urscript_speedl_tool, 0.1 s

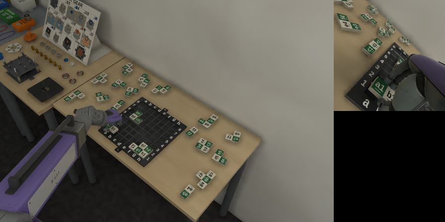R -221 1065 861, 3 100 4, 58 -5 82, 26, tips 16 24 122, 23 67 122, 6 62 124, -8 29 64, -17 31 56. Base. Camera 1907, 2 74 67, 100 -2 0

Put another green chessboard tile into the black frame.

speedl(in_tool([0.001, 0.000, 0.037, 0.00, 0.00, 0.00]), a=5)
rq_move(224)
set_thumb([0.000, 0.000, 0.000])
set_index([0.000, 0.000, 0.000])
set_middle([0.000, 0.000, 0.000])
set_ring([0.000, 0.000, 0.000])
set_little([0.000, 0.000, 0.000])
set_base([0.000, 0.000, 0.00])
